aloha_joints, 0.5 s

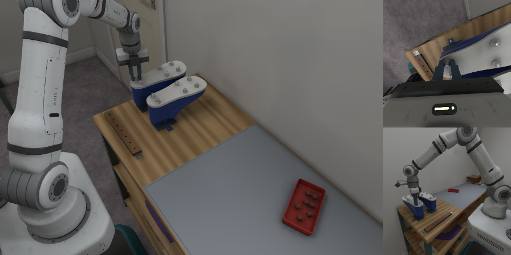R joints -40 32 95 0 53 147, 488 364 153, 0 0 -100, 96 -29 0, 17. Torso joints 441. Base. Camera 148 -484 810, 40 55 -73, 82 -57 2
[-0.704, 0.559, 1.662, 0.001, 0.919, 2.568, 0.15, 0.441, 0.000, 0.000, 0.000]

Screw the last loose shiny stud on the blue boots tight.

[-0.704, 0.560, 1.662, 0.001, 0.919, 2.685, 0.25, 0.441, 0.000, 0.000, 0.000]
